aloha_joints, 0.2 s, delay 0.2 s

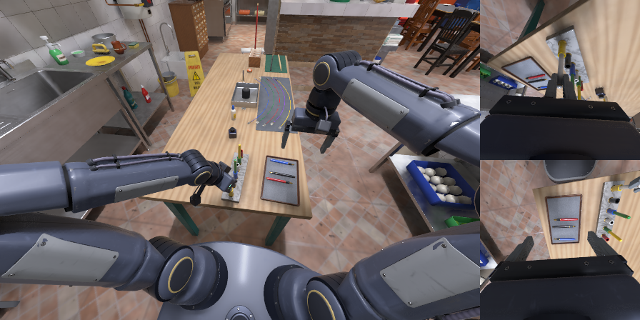R joints -18 19 13 81 -21 91 31, 430 -119 274, 0 0 -100, 0 100 0, 110. L joints -9 -3 14 136 -27 28 11, 349 108 134, 43 -25 -87, 50 87 -1, 11. Torso joints 430. Camera 47 14 638, 62 11 -77, 18 -98 0
[-0.165, -0.055, 0.246, 2.372, -0.479, 0.481, 0.199, 0.10, -0.306, 0.323, 0.218, 1.419, -0.371, 1.588, 0.546, 1.00, 0.430]

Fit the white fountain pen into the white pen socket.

[-0.179, -0.089, 0.248, 2.342, -0.424, 0.541, 0.155, 0.00, -0.306, 0.322, 0.219, 1.420, -0.371, 1.588, 0.547, 1.00, 0.430]
